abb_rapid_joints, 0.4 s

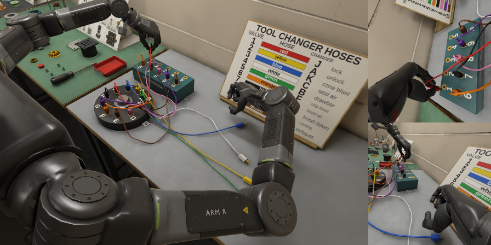R joints 60 37 -50 69 105 -58 -25, 586 -143 96, -12 49 -86, 72 64 27, 15, tips 17 26 107, 17 68 107, 6 43 75, -10 40 66, -22 39 60. L joints 82 46 -75 73 80 -57 -27, 640 293 137, 21 22 -95, -69 73 1, 5, tips 14 -33 124, 24 -52 125, 6 -54 126, -10 -43 56, -22 -42 51. Torso joints 313. Base. Camera 17 -406 645, 53 43 -73, 64 -77 0
T_ROB_R: MoveAbsJ [59.8,37.2,-50.5,69.3,105.0,-58.0,-25.2], vmax, fine, tool0;
T_ROB_R: g_MoveTo 14.7;
T_ROB_R: Set_thumb [16.9,26.1,106.5];
T_ROB_R: Set_index [17.4,68.3,107.2];
T_ROB_R: Set_middle [6.2,43.3,74.6];
T_ROB_R: Set_ring [-10.0,40.1,66.0];
T_ROB_R: Set_little [-21.6,39.0,59.5];
T_ROB_L: MoveAbsJ [82.4,46.5,-74.8,73.2,80.5,-56.5,-27.0], vmax, fine, tool0;
T_ROB_L: g_MoveTo 5.1;
T_ROB_L: Set_thumb [14.4,-32.8,124.3];
T_ROB_L: Set_index [23.9,-51.7,125.2];
T_ROB_L: Set_middle [6.2,-54.1,125.5];
T_ROB_L: Set_ring [-9.8,-43.0,55.6];
T_ROB_L: Set_little [-21.7,-41.6,51.3];
Set_torso [313.3];
Set_base [0.0,0.0,0.0];

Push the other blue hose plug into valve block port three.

T_ROB_R: MoveAbsJ [66.1,35.1,-55.4,62.4,100.4,-65.7,-38.5], vmax, fine, tool0;
T_ROB_R: g_MoveTo 14.9;
T_ROB_R: Set_thumb [16.9,26.0,106.5];
T_ROB_R: Set_index [17.2,68.8,107.6];
T_ROB_R: Set_middle [6.2,43.3,74.7];
T_ROB_R: Set_ring [-9.9,40.0,66.8];
T_ROB_R: Set_little [-21.4,39.0,59.5];
T_ROB_L: MoveAbsJ [81.0,46.6,-74.9,73.5,79.8,-55.2,-26.9], vmax, fine, tool0;
T_ROB_L: g_MoveTo 0.0;
T_ROB_L: Set_thumb [15.8,-49.7,119.1];
T_ROB_L: Set_index [21.6,-43.5,121.7];
T_ROB_L: Set_middle [5.8,-45.5,121.3];
T_ROB_L: Set_ring [-10.0,-42.5,55.9];
T_ROB_L: Set_little [-21.2,-40.8,51.6];
Set_torso [314.4];
